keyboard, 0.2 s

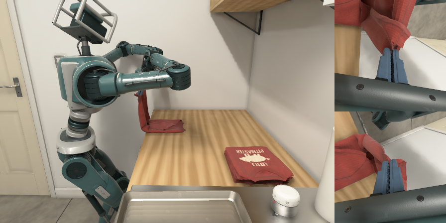R -147 265 1112, -35 91 20, -93 -37 4, 2. L -141 264 1281, -37 93 -2, -93 -37 6, 2. Base. Camera 1329, 0 32 95, 100 1 0

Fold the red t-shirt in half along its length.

R> d8 f15 x2 L> d9 f14 x2
